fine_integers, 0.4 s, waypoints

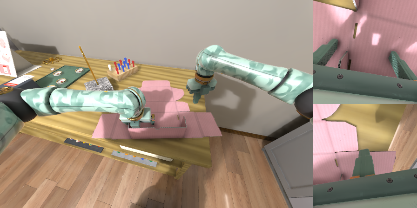R 596 -196 65, 0 -3 -100, 20 -98 3, 0. L 500 77 17, 31 0 -95, 1 -100 0, 110. Base. Head 0 46. Camera 222 0 428, 70 0 -72, 0 -100 0
59579,-19602,6537,30941,3086,27,0,50046,7727,1706,-31027,-100,-4919,10994,0,0,0,-3,8034

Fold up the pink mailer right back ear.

60903,-19963,1736,31080,403,60,0,49898,7735,202,-31139,-102,-4845,11000,-1,-1,0,-20,8039
